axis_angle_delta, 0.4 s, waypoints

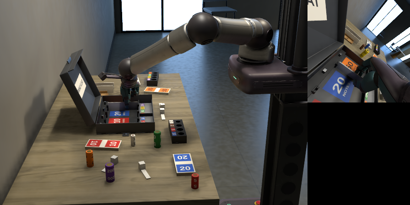R 568 -73 31, -1 -10 -100, 1 -100 10, 15, tips 15 32 124, 24 62 125, 6 62 126, -10 42 61, -22 40 56. Base. Camera 529 1523 671, -4 -93 -37, -100 5 -1

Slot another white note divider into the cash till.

position: -0.7 -6.7 5.3; rotation: 0.95 -0.22 -0.21 1.5; gripper: 1.8; thumb: 0.0 -0.2 0.0; index: 0.0 0.2 0.0; middle: 0.0 0.2 0.0; ring: 0.0 0.0 0.3; little: 0.0 0.0 0.1
base: 0.0 0.0 0.0
